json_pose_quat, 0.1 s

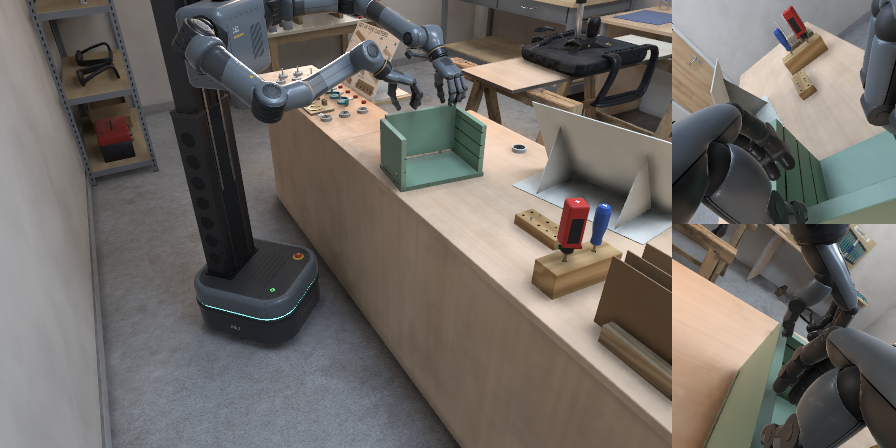R 618 112 215, 12 7 -99, 85 51 14, 30, tips 17 24 123, 26 70 124, 6 70 124, -15 71 121. L 740 186 215, 11 -9 -99, -77 62 -14, 31, tips 17 -23 123, 26 -70 125, 6 -70 124, -15 -70 121. Base. Camera 1067 -1478 814, -35 77 -54, 92 38 -6
{"right": {"position": [0.618, 0.112, 0.215], "rotation": [0.032, 0.489, 0.870, 0.061], "gripper": 0.030, "thumb": [0.017, 0.024, 0.123], "index": [0.026, 0.070, 0.124], "middle": [0.006, 0.070, 0.124], "ring": [-0.015, 0.071, 0.121]}, "left": {"position": [0.740, 0.186, 0.215], "rotation": [0.030, -0.433, 0.899, -0.065], "gripper": 0.031, "thumb": [0.017, -0.023, 0.123], "index": [0.026, -0.070, 0.125], "middle": [0.006, -0.070, 0.124], "ring": [-0.015, -0.070, 0.121]}, "base": [0.000, 0.000, 0.000]}

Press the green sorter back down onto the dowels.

{"right": {"position": [0.618, 0.112, 0.206], "index": [0.025, 0.070, 0.124], "middle": [0.006, 0.071, 0.124]}, "left": {"position": [0.740, 0.186, 0.206], "index": [0.025, -0.070, 0.125], "middle": [0.006, -0.071, 0.124], "ring": [-0.014, -0.070, 0.121]}}
